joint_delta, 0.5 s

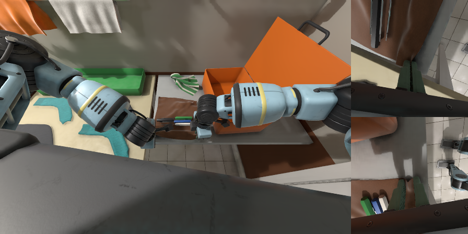R joints 114 20 -113 105 80 -68 163, 424 -57 794, 1 0 -100, -97 -26 -1, 17. L joints 121 30 -129 132 47 -72 35, 385 152 798, 35 6 -93, -92 -17 -36, 2. Torso joints 415. Base. Head 9 57. Camera 178 11 1308, 53 9 -84, 16 -99 0

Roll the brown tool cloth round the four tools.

R496498500489500502491492 L500500500500500500500498 B500500500 E500500
